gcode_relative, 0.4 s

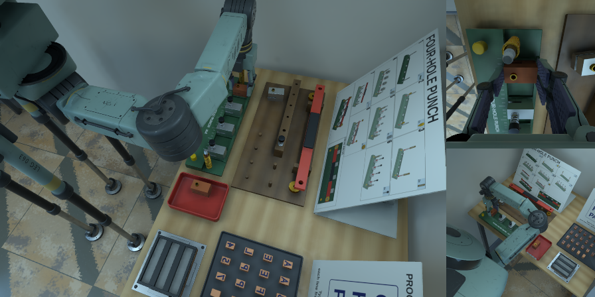R 629 238 50, 0 0 -100, 99 -14 0, 48. Base. Camera 729 -376 687, -15 50 -85, 98 18 -7

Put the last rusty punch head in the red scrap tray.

G91 G1 X-0.3 Y0.0 Z23.1 A0.0 B0.0 C0.0 S30.2
